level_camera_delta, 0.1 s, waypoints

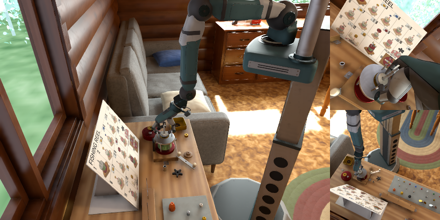R -15 738 934, 1 100 -10, -100 1 -3, 22, tips 18 21 108, 17 70 108, 6 45 62. Base. Camera 839, -1 54 84, 100 1 0

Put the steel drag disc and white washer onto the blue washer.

R499501500500498500485t501512496i502489495m500500500 B500500501
